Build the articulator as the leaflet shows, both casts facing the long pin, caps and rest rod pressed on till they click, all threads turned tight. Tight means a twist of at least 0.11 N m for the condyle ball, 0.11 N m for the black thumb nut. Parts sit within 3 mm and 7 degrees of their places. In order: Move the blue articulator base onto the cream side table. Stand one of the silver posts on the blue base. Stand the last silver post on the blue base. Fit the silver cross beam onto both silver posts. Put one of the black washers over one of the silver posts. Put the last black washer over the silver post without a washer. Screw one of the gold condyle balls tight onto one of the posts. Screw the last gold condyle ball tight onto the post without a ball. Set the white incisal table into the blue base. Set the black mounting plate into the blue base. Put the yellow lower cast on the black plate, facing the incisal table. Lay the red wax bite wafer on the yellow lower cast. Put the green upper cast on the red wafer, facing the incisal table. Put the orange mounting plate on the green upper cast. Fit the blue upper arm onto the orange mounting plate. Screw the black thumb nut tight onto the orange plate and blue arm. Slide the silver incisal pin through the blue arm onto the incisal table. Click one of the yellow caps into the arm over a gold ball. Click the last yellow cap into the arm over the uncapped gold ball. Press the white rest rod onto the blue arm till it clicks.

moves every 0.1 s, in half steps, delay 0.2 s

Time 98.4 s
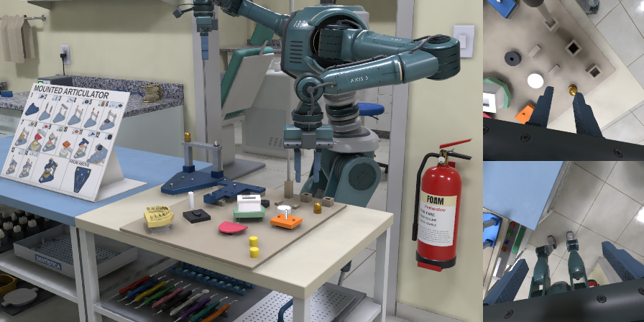C515 R468535706499600500492500600110e491493777 L538598558500600500600500499030e610526564

L511530493500484500500
hold
L498500499
hold
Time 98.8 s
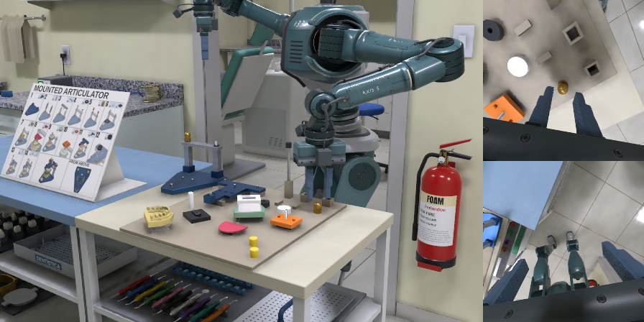C515 R468535706499600500492500600110e491493777 L543605554501600500599499515030e613528567

L500504500
L500520500498498499500
L498536499
L498538499
L500530500e491512495
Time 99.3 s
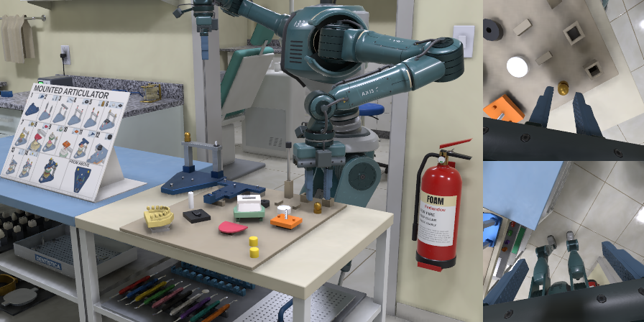C515 R468535706499600500492500600110e491493777 L543607554501600499599499516030e612528566

L500516500e498510499
Le500502500
hold
L500500500500500500470
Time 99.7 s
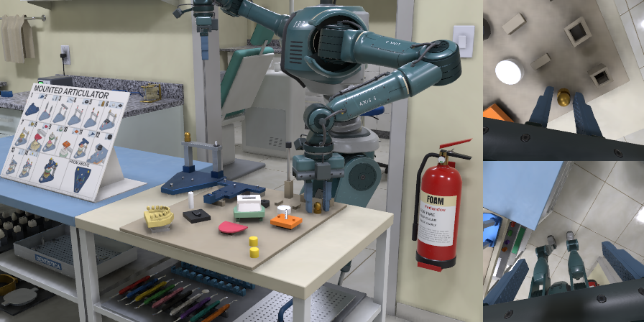C515 R468536706499600500492500600110e491493777 L542614554501600499599499516030e610529565

hold
hold
hold
hold
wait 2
